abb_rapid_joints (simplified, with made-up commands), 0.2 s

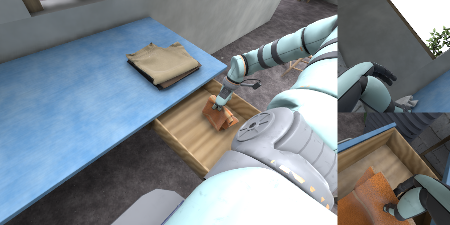R joints 30 112 -75 102 -60 49 52, 244 -552 821, 0 -36 -93, 0 93 -36, 5, tips 14 32 104, 17 49 105, 0 49 105. L joints 6 42 0 127 33 -37 44, 508 258 992, 68 -34 -64, -68 0 -73, 54, tips 12 -6 105, 18 -73 105, 3 -72 105. Torso joints 241. Base. Head -43 49. Camera 114 -55 1356, 38 -45 -81, -68 -73 9
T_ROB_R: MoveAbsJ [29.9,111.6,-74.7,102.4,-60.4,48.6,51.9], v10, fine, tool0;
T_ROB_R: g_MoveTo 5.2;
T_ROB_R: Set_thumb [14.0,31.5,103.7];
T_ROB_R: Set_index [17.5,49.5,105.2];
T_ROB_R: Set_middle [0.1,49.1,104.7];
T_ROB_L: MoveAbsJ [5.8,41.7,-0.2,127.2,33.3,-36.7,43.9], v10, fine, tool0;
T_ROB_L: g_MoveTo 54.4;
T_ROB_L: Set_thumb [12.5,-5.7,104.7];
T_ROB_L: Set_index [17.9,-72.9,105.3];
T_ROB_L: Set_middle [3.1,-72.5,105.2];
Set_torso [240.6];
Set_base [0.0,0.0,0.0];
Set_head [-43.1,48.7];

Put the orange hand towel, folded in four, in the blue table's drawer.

T_ROB_R: MoveAbsJ [29.4,110.0,-74.5,105.1,-64.5,45.0,58.6], v150, fine, tool0;
T_ROB_R: g_MoveTo 0.0;
T_ROB_R: Set_thumb [18.9,69.6,79.4];
T_ROB_R: Set_index [15.9,21.8,89.4];
T_ROB_R: Set_middle [3.7,35.3,97.4];
T_ROB_L: g_MoveTo 54.2;
T_ROB_L: Set_thumb [12.6,-5.8,104.7];
T_ROB_L: Set_index [17.9,-73.1,105.3];
T_ROB_L: Set_middle [3.2,-72.7,105.3];
